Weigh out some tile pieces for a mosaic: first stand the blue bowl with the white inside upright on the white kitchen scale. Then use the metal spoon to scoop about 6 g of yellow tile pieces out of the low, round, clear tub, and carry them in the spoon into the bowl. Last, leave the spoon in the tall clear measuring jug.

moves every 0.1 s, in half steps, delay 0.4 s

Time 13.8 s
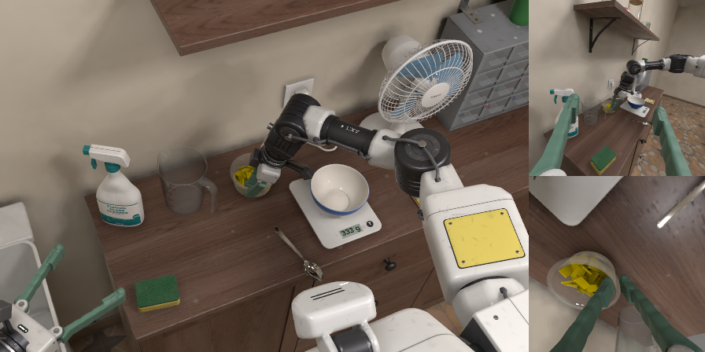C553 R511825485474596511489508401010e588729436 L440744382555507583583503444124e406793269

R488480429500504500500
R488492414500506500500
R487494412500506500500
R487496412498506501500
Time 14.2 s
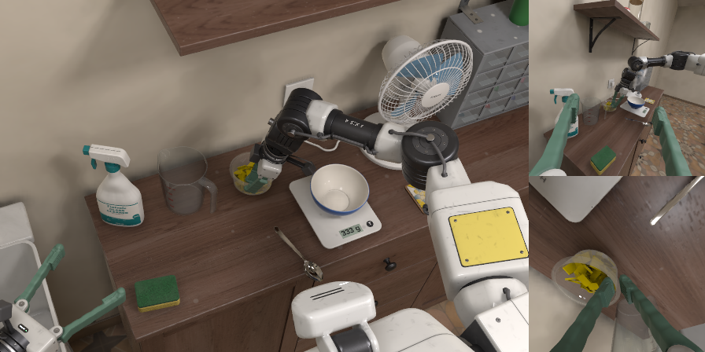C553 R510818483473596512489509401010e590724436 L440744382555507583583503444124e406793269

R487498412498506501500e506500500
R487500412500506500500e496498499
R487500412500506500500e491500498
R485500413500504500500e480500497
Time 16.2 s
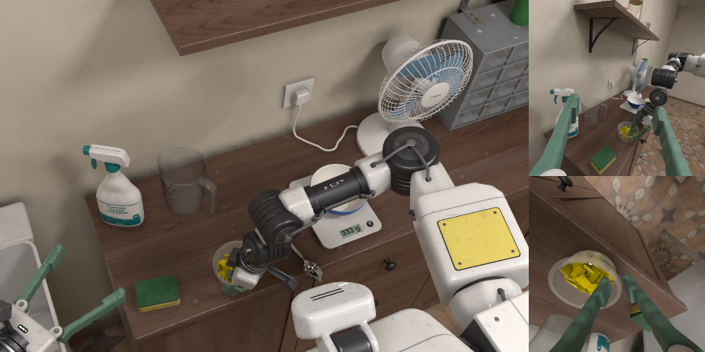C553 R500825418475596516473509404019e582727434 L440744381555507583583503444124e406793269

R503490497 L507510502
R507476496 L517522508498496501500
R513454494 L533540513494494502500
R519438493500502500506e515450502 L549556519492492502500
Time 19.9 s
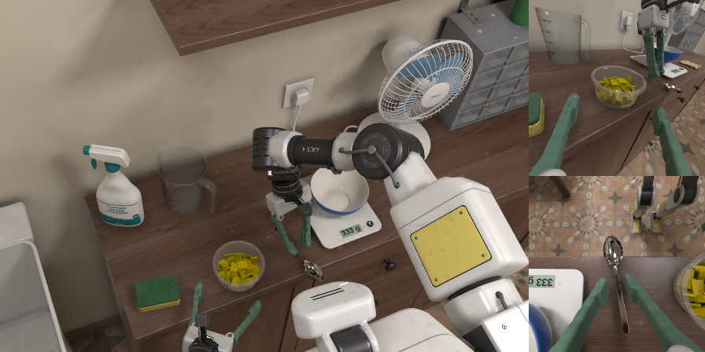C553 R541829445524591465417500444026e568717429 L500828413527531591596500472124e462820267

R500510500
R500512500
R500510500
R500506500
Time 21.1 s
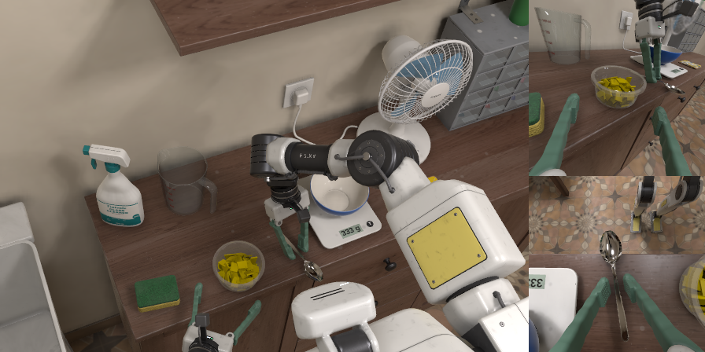C553 R540834445524591465417500444023e567721429 L500828413527531591596500472124e462820267

hold
hold
hold
R500502500500500500477
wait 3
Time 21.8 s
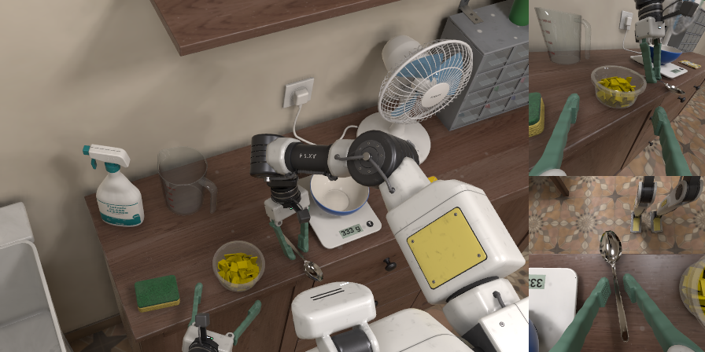C553 R540834445524591465417500444023e567721429 L500828413527531591596500472124e462820267

hold
R500490500
R500476500
R500456500
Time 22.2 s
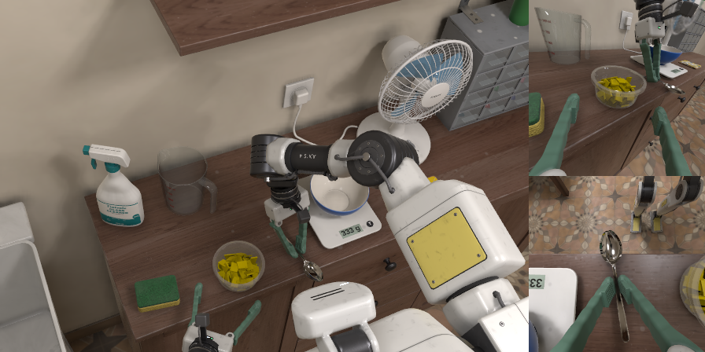C553 R540835445524591465417500444006e567721429 L500828413527531591596500472124e462820267

R500438500
R499424498501496502500
R499420496503486503500
R498432492510466507500e525420493
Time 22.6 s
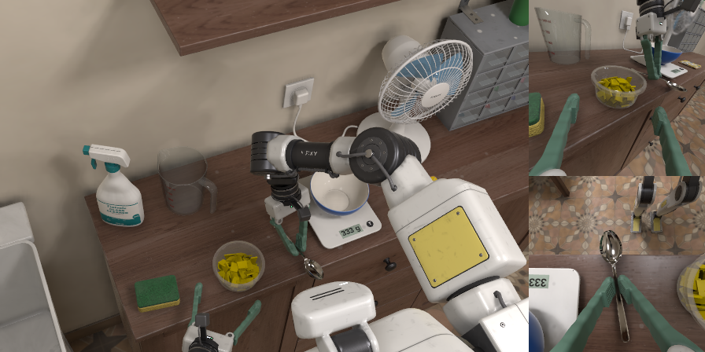C553 R540831445524591465418500443006e568719429 L500828413527531591596500472124e462820267

R494448487517448514500e537416491
R491466482518436518500e549438498
R491478482520432519500e554454501
R491482484520430519500e558472506 L502500506e493500506
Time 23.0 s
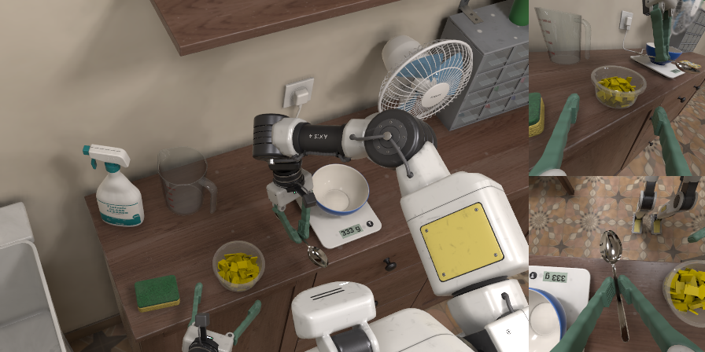C553 R540815445524592470422500437006e572707429 L500828413527531591596500472124e462820267

R487482485518428520500e556478505 L503500512e485500515
R487484483515428516500 L506504521e476500526
R488484481514428513500e540484501 L510506526e471500537
R488484481510426507500e539496505 L509504533e471498544
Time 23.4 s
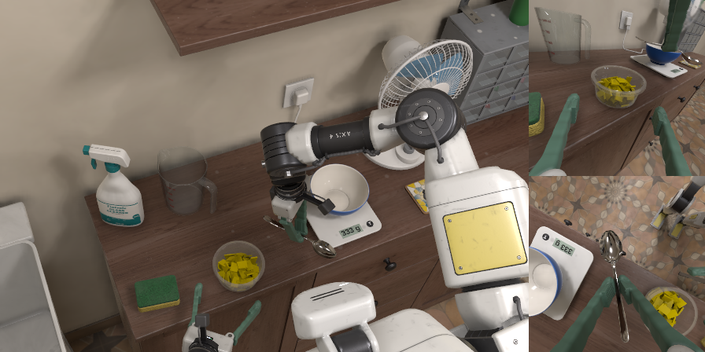C553 R538808441520598496461504408006e581693428 L500828413527531591596500472124e462820267

R488486481509424504500 L511506537e472496548
R486486481509424502500 L511506538e473496551
R488486479508424500500 L511506537e475494551
R488488479507424496500e525510507 L511504537e477492550
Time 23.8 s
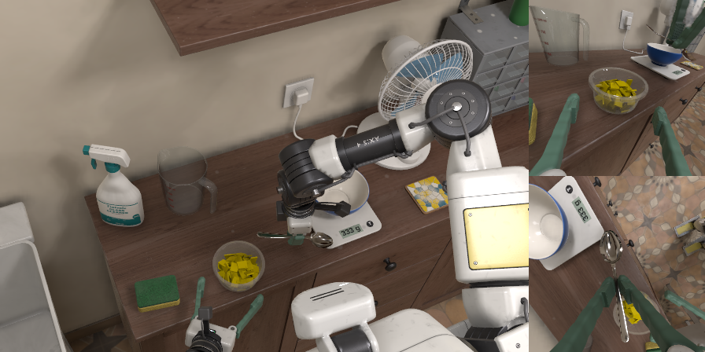C553 R536805437505599515514514402006e592688429 L501829417527530591596500472124e457820273

R488488479507424494500 L511504537e477490550
R488492481506424492500 L511506537e479490550
R486490481506424492500 L509504531e480488545
R488492481507426488500 L506502521e483490534
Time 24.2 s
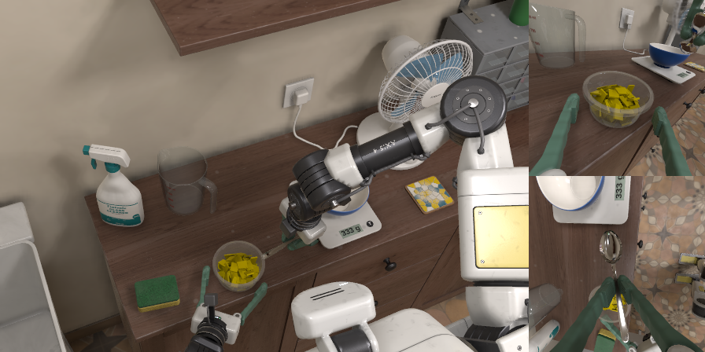C553 R533801433494597522565520427006e597685428 L503830426527530591596500472124e452819283

R486494481507426488500 L504502513500500500479e486492523
R486496481505424488500 Le493496512
R486496481503424489500
R488496481502424487500
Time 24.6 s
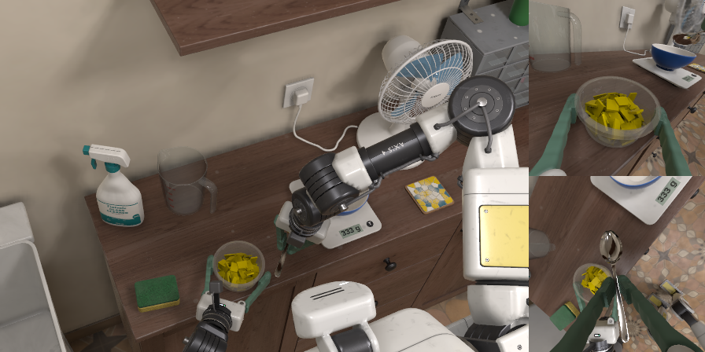C553 R530799429488597521595517476006e600686429 L506831433527531591596500472124e447817294

R486498481501424487500
R487500483499424488500e496518507 L500500500
R487500485497424488500
R487500485497428488500
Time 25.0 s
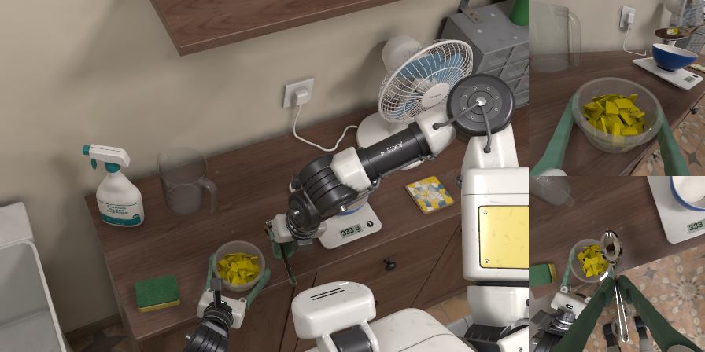C553 R527798425486598517594508532006e598683427 L506831434527530591596500472113e445816297

R487500485497436490500
R490500488498452492500
R496500493499470496500
R499500498499486498500
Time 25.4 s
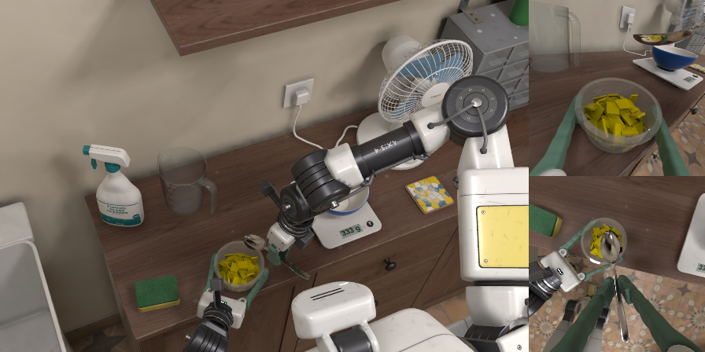C553 R524798421488599508563501578006e597685428 L506831434527530591596500472107e445816297

hold
hold
hold
L500494500
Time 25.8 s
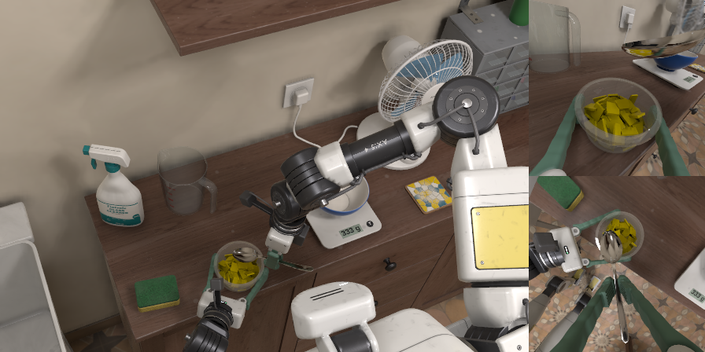C553 R522798419491600503535500594006e593685427 L506831434527530591596500472107e446816297

L500486500
L500470500
L500460500501500502500
L496452499500506506500
L492454500500510508500
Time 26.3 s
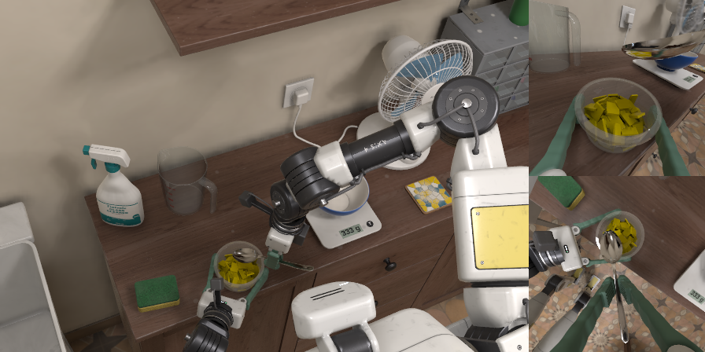C553 R523798419492600503535500594006e593685427 L506831434527531591596500472107e445816297

L488468501501516512500
L487482499500520515500
L483488499501520516500
L483490499501520516500
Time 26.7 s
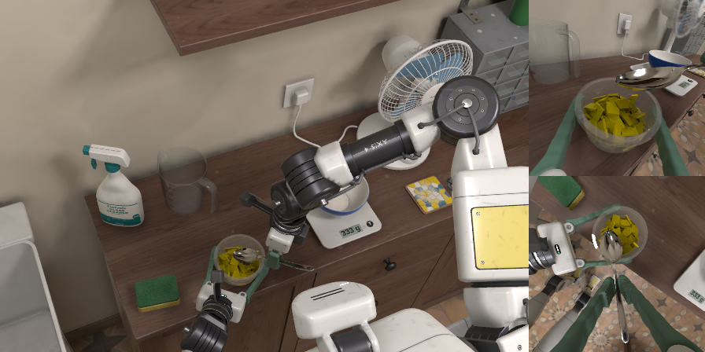C553 R523798419492600503535500594006e593685427 L505822434528532591595503469107e443815299

R500500500 L483492499501520516500
L484492501501520516500
L485492500501520516500
L485492498501520516500
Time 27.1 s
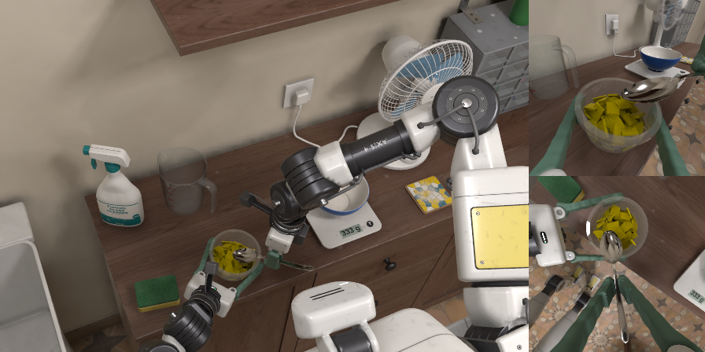C553 R523798419492600503535500594006e593685427 L502818434537535586589513456107e432809303

L483492499501520516500
L483492499501518516500
L483492499501518516500
L485492498501520516500
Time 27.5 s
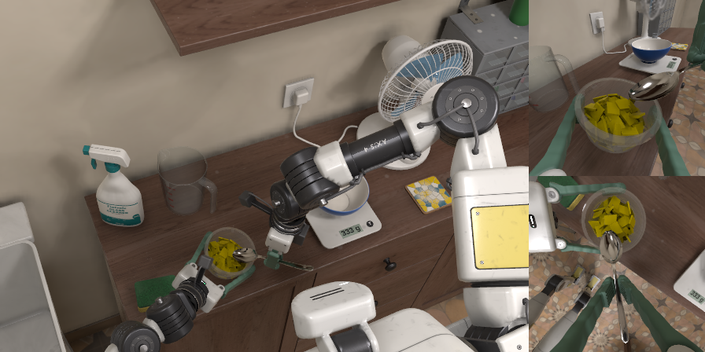C553 R522799419492600503535500594006e593685427 L499817434545539580579524444107e423802308

L485492500501520516500
L485494500502516514500
L489494499501510510500
L495496497500506506500
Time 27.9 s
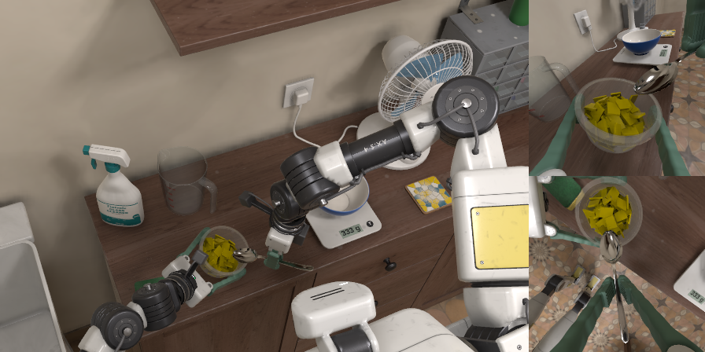C553 R523799419492600503535500594006e593685427 L495815434551545574566534433107e416795313

L499498498
L500498500501502502500
hold
hold
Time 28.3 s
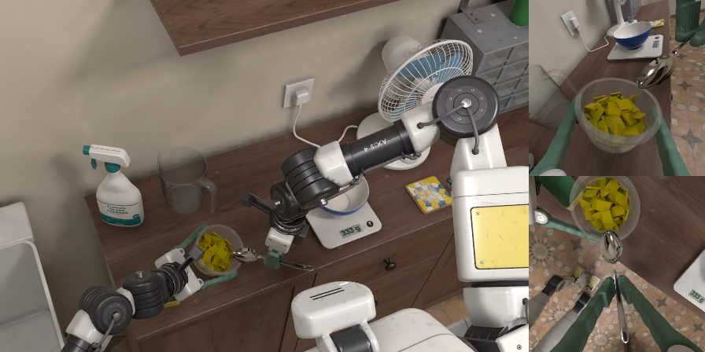C553 R522799419492600503535500594006e593685427 L493814434554549568556540427107e411789317

L500500500
hold
hold
R499498502498498494500 L500500500499500498500
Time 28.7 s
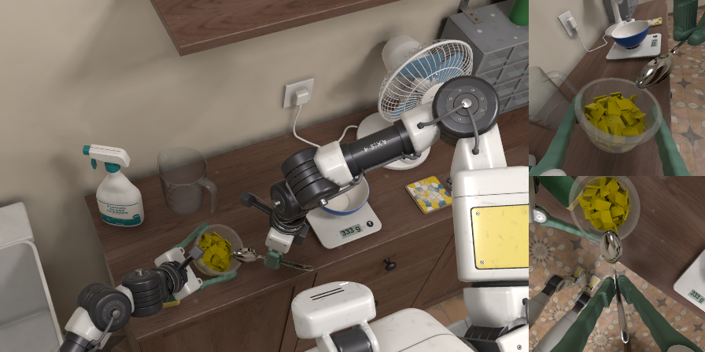C553 R523799419492600503535500594006e593685427 L493814433554550568554541426107e411788318

R495498504497498488500
R491500505496498485500 L500498500502500499500
R490502503494500481500
R490502503494500481500 L499498498501500502500
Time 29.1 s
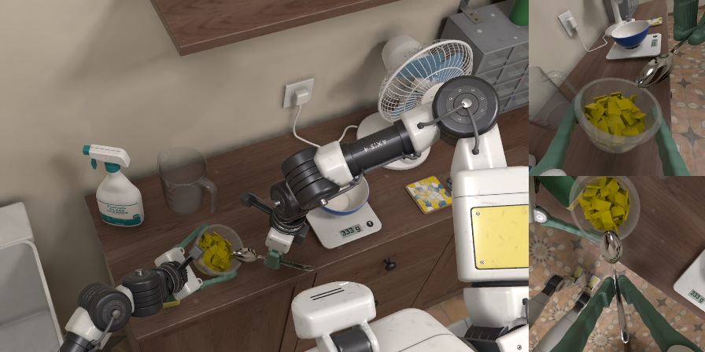C553 R523798419492600503535500594006e593685427 L493814434554550568554541426107e411788318

R488502503496500485500
R490504503497500490500 L502498499501500502500
R490506503498500492500
R492508502498500494500 L502498499501500502500
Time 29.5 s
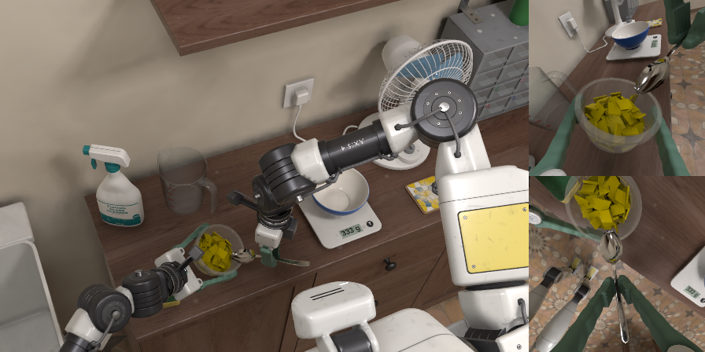C553 R521799420505600498534500594006e583685425 L493814434555549568554541427107e411788318

R492508502498500494500
R492506502499500496500
R493504504499500496500 L500498500501500502500
R494504502
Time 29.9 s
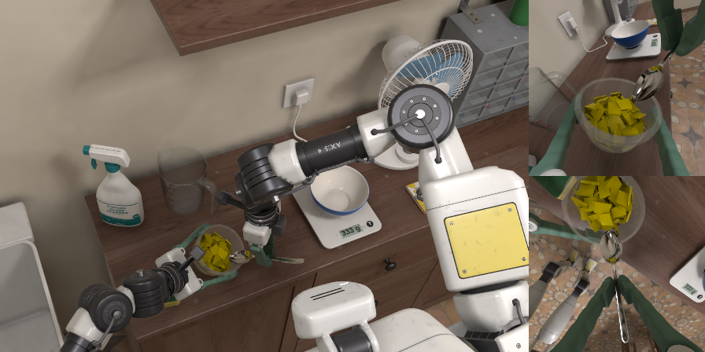C553 R519800421513599496534500594006e574686423 L493814434554550568554542427107e411788318

R496504501
hold
hold
hold
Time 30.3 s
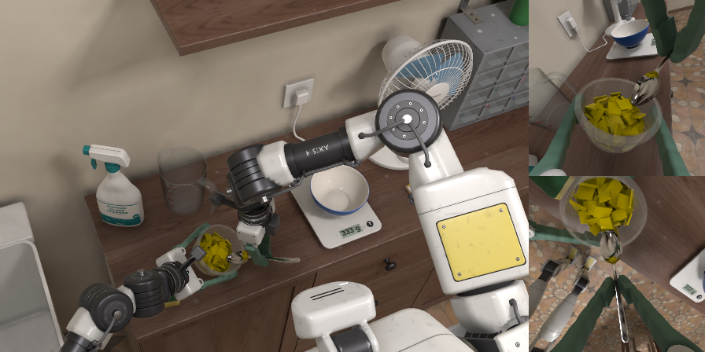C553 R517801421516599494534500594006e570687422 L493814434553550568553543427107e411788318

R502502499 L501498498501500502500
R504506499499500504500 L501496498502500506500
R508510498502500508500e528496511 L503494497505500509500
R509512495503502512500 L506494498505500511500
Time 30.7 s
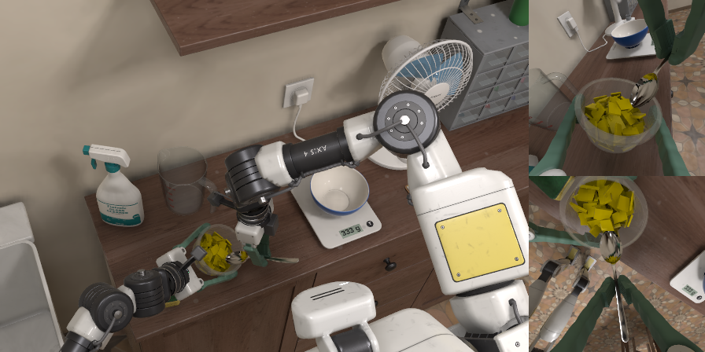C553 R517801421516599494534500594006e569688422 L493814434553550568553543427107e411788318

R509512495504502513500 L505494496504500513500
R508512498504500515500 L506494498504500515500
R508512498504500515500 L506496498506500515500
R507512496505500517500 L506496498506502515500
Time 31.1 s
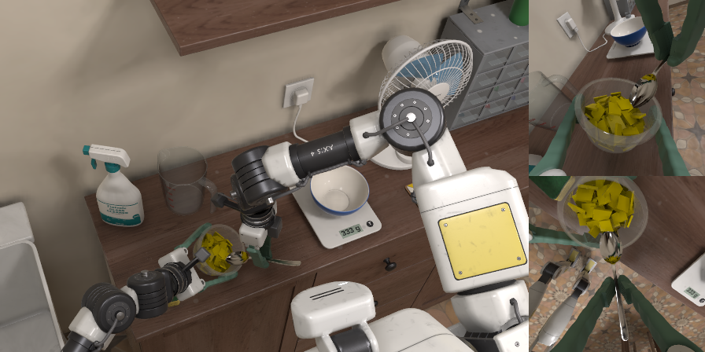C553 R518803421512599496534500594006e572688423 L494813433550551569551547428107e411787319

R509514495507500519500 L507496496507500517500
R509514495507500519500 L509496495506500519500
R510516497506500519500 L509496495506500519500
R508516498506500521500 L508496498507500517500
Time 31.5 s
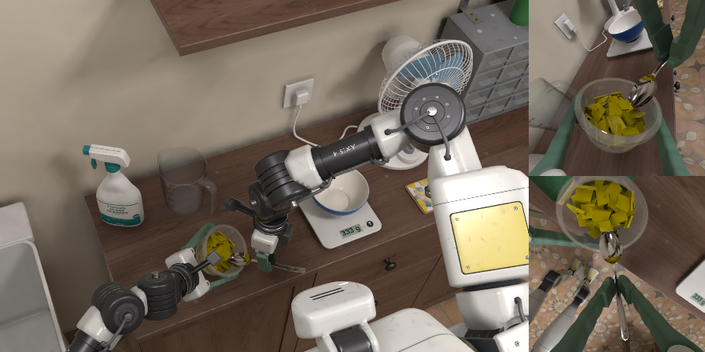C553 R520806420501600499535501594006e581689427 L495813433544554572545556430107e411787320

R508516498506500519500 L508496498506500515500
R507512496506500515500 L507496496504500513500
R505508496505500511500 L506498498503500512500
R502506499502500508500 L502498499502500508500
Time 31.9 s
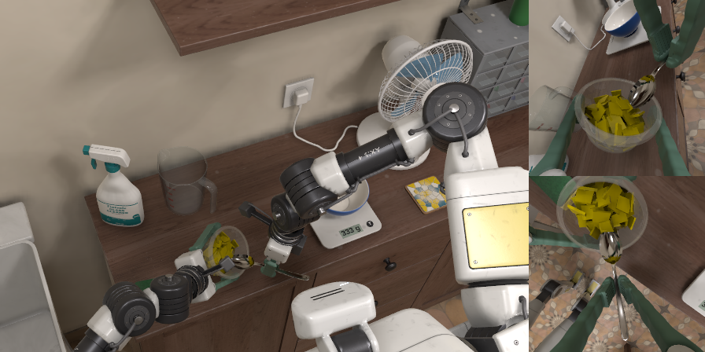C553 R522809420486599504534501594006e591691430 L496812432537556574537565433107e412786323

hold
hold
hold
L501500498
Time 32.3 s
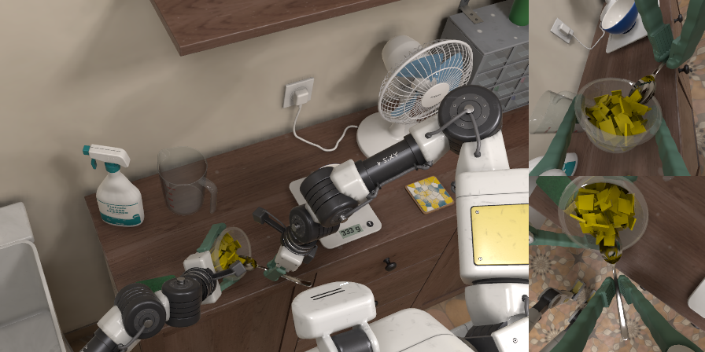C553 R523811419476597509534500594006e600695432 L498812432531557576530570435107e414786325

hold
R502500499
hold
hold
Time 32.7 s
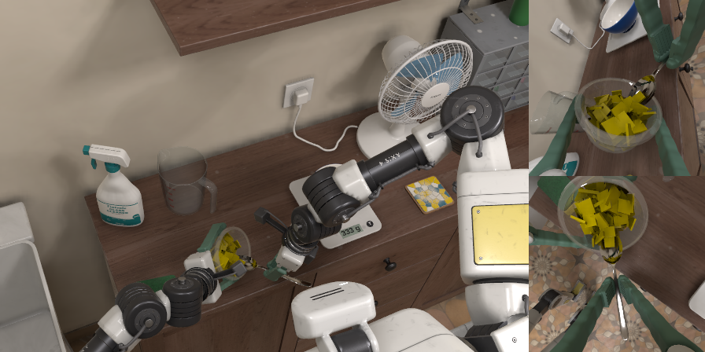C553 R523812419475596508534501594006e601696433 L497811432531557576530570435107e414786325

L500498500
hold
hold
hold
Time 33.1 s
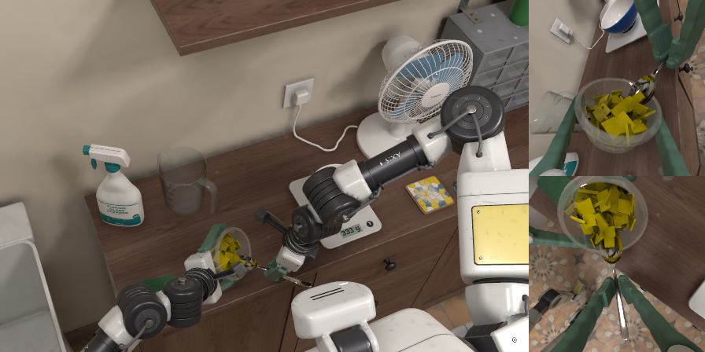C553 R523812419475596508534501594006e601696433 L498812432531557576530570435107e414786325

hold
hold
hold
hold
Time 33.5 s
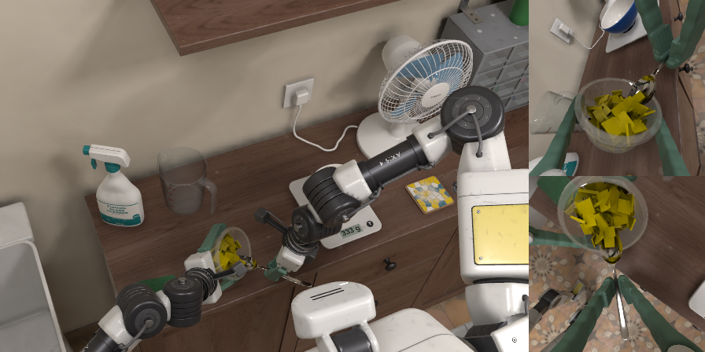C553 R523812419475596508534501594006e601696433 L498811432531557576530570435107e414786325

hold
hold
hold
hold
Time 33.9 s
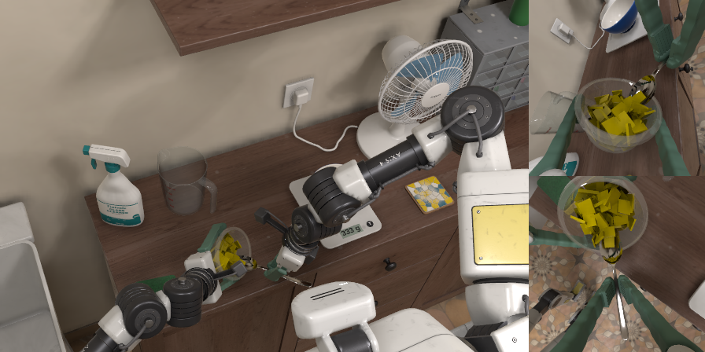C553 R523812419475596508534501594006e601696433 L498811432531557576530570435107e414786325

hold
hold
hold
hold
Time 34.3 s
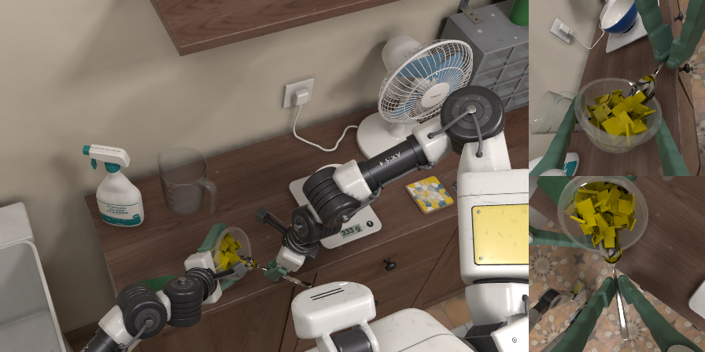C553 R523812419475596508534501594006e601696433 L498811432531557576530570435107e414786325

hold
hold
hold
hold
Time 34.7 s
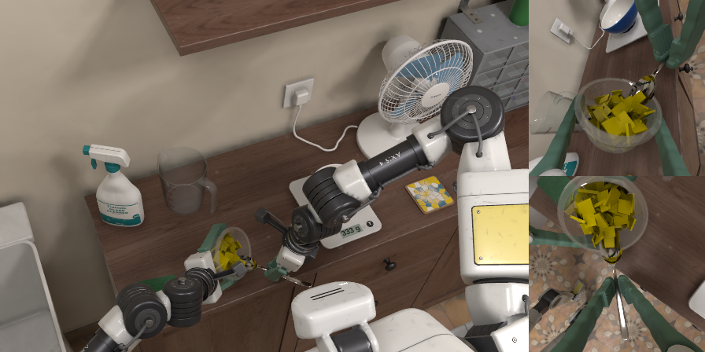C553 R523812419475596508534501594006e601696433 L498811432531557576530570435107e414786325

hold
hold
hold
hold
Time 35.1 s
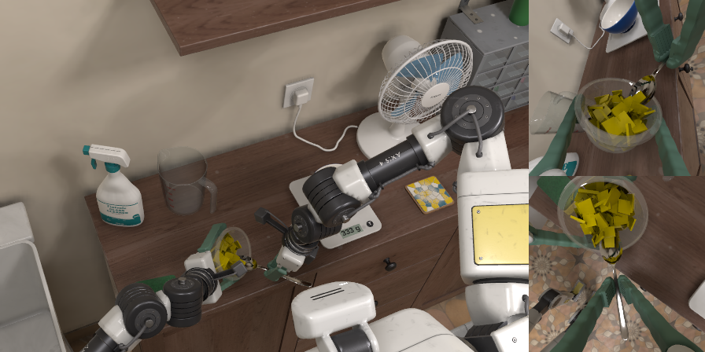C553 R523812419475596508534501594006e601696433 L498811432531557576530570435107e414786325

hold
hold
hold
hold
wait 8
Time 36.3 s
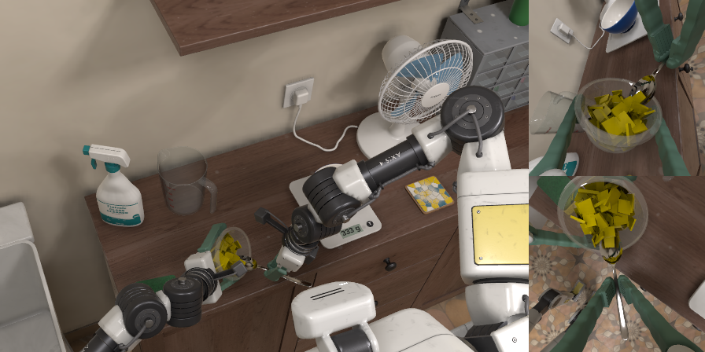C553 R523812419475596508534501594006e601696433 L498811432531557576530570435107e414786325

hold
hold
hold
hold
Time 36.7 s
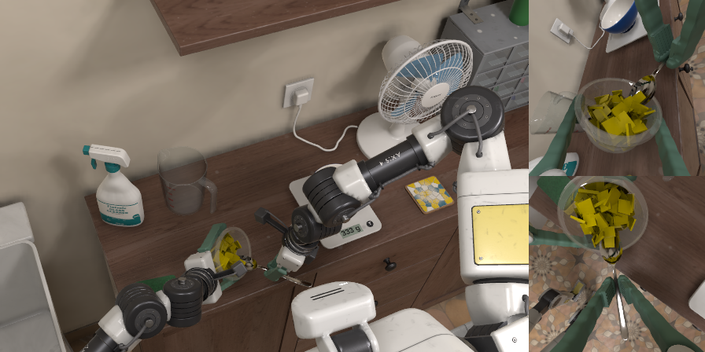C553 R523812419475596508534501594006e601696433 L498811432531557576530570435107e414786325

hold
hold
hold
hold
hold
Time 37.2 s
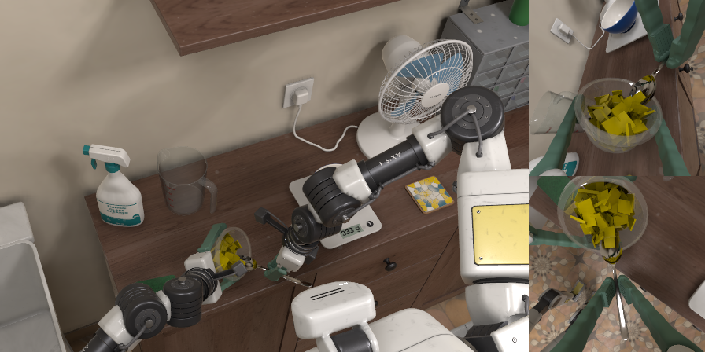C553 R523812419475596508534501594006e601696433 L498811432531557576530570435107e414786325

hold
hold
hold
hold
hold
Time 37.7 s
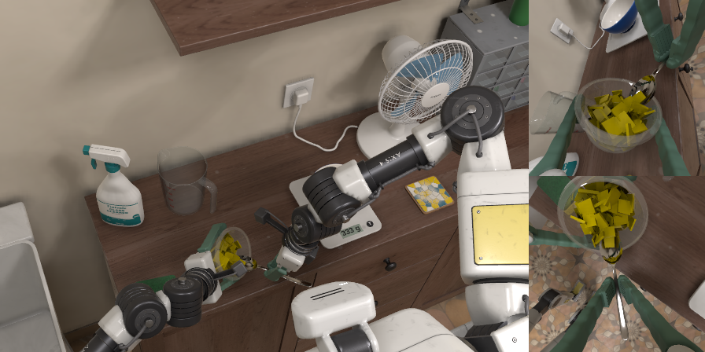C553 R523812419475596508534501594006e601696433 L498811432531557576530570435107e414786325

hold
hold
hold
hold
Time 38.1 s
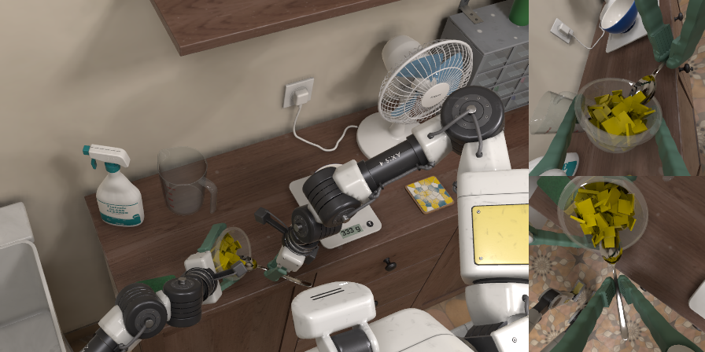C553 R523812419475596508534501594006e601696433 L498811432531557576530570435107e414786325

hold
hold
hold
hold
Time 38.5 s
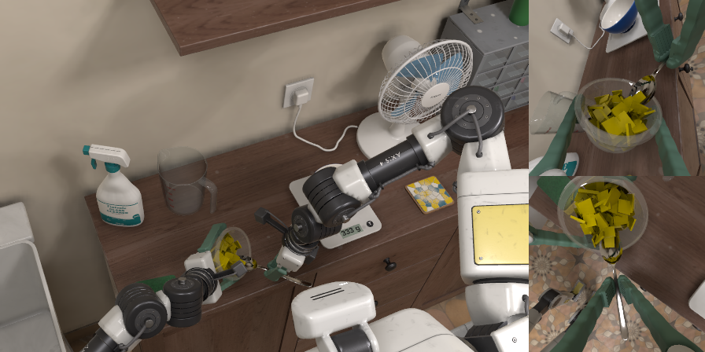C553 R523812419475596508534501594006e601696433 L498811432531557576530570435107e414786325

hold
hold
hold
hold
hold
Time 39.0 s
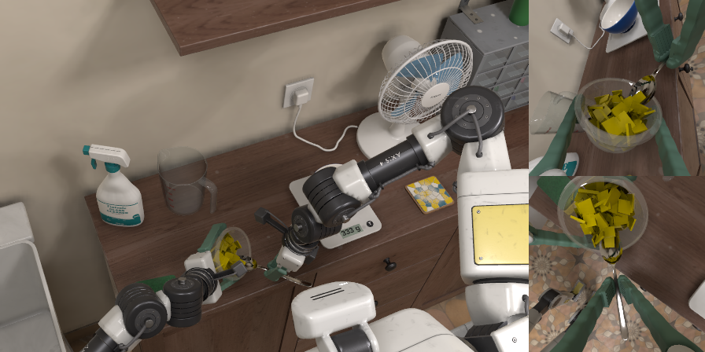C553 R523812419475596508534501594006e601696433 L498811432531557576530570435107e414786325

hold
hold
hold
hold
hold
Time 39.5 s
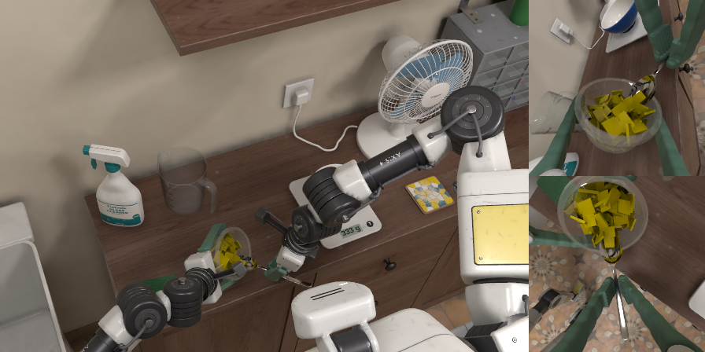C553 R523812419475596508534501594006e601696433 L498811432531557576530570435107e414786325

hold
hold
hold
hold
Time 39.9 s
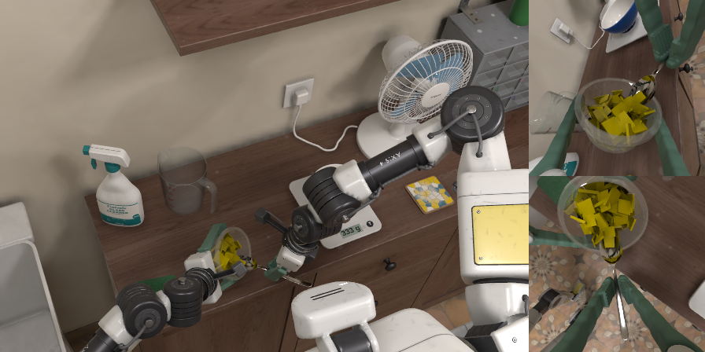C553 R523812419475596508534501594006e601696433 L498811432531557576530570435107e414786325

hold
hold
hold
hold
hold
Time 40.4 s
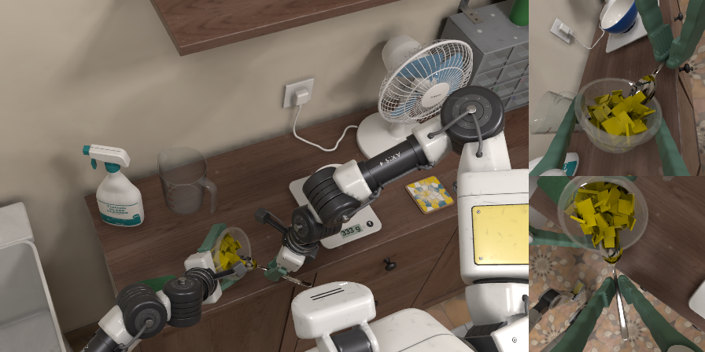C553 R523812419475596508534501594006e601696433 L498811432531557576530570435107e414786325

hold
hold
hold
hold
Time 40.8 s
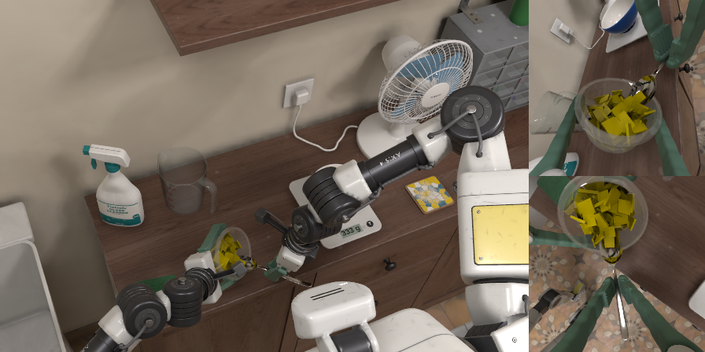C553 R523812419475596508534501594006e601696433 L498811432531557576530570435107e414786325

hold
hold
hold
hold
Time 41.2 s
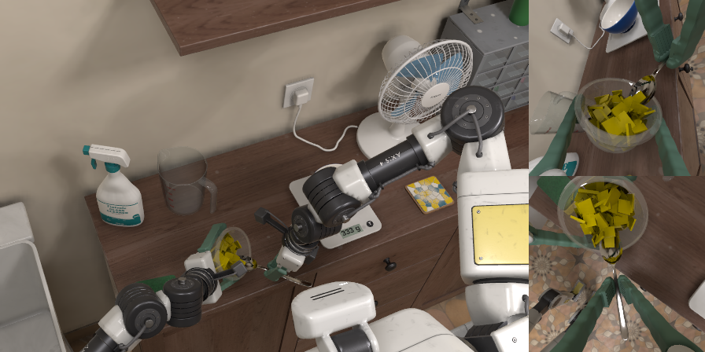C553 R523812419475596508534501594006e601696433 L498811432531557576530570435107e414786325

hold
hold
hold
hold
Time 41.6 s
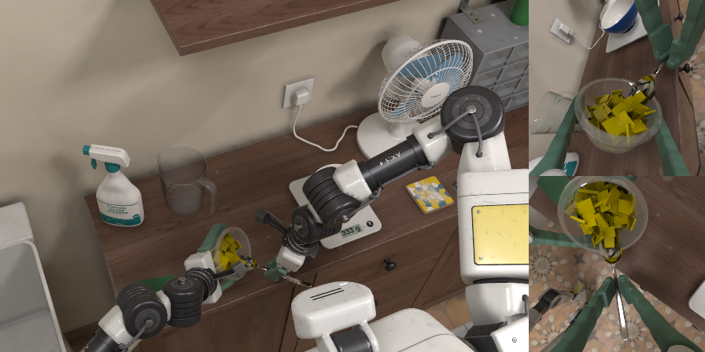C553 R523812419475596508534501594006e601696433 L498811432531557576530570435107e414786325

hold
hold
hold
hold
